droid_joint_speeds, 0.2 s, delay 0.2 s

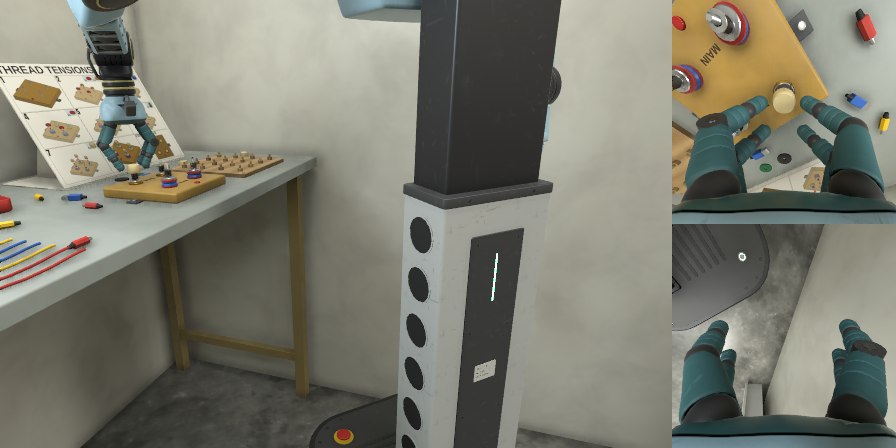R joints -12 5 -12 25 -52 -1 90, 134 -260 528, 22 -1 -98, 88 -42 20, 112, tips 19 -66 131, 19 66 131, -19 66 131, -19 -66 131. L joints -3 70 -13 90 70 -75 -76, 384 492 906, 0 0 -100, -15 99 0, 33, tips 19 24 131, 19 -25 131, -19 -23 131, -19 24 131. Torso joints 829. Base. Camera -653 503 1076, 86 -40 -31, -42 -91 -1

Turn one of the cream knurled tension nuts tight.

[0.00, 0.00, -0.01, 0.00, 0.00, 0.00, 0.00, 0.00, 0.000, 0.000, 0.000, 0.000, 0.000, 0.000, 0.000, 0.000, 0.000, 0.000, 0.000, 0.000, -0.35, -0.07, 0.40, 0.06, -0.05, -0.05, 2.15, 0.70, 0.000, 0.000, 0.000, 0.000, 0.000, 0.000, 0.000, 0.000, 0.000, 0.000, 0.000, 0.000, 0.000, 0.000, 0.000, 0.00]
